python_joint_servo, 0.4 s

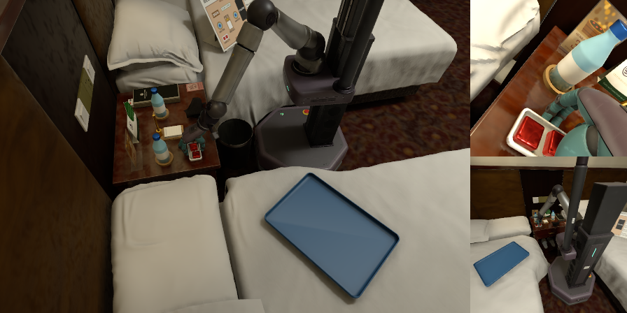R joints -29 52 6 89 -79 20 97, 588 299 579, 0 0 -100, 99 11 0, 47, tips 15 15 124, 24 76 126, 6 77 125, -10 42 56, -22 42 51. Torso joints 430. Base. Camera 476 1063 1546, -5 -59 -80, -100 10 -1
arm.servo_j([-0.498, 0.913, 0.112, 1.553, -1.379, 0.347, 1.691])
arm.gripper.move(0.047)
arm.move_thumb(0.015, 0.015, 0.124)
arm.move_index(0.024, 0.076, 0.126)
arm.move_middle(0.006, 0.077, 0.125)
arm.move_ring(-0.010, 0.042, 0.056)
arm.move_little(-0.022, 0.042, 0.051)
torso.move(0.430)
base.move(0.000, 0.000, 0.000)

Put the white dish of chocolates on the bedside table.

arm.servo_j([-0.508, 0.927, 0.097, 1.549, -1.397, 0.336, 1.717])
arm.gripper.move(0.032)
arm.move_thumb(0.017, 0.033, 0.121)
arm.move_index(0.022, 0.067, 0.124)
arm.move_middle(0.006, 0.068, 0.123)
arm.move_ring(-0.010, 0.043, 0.055)
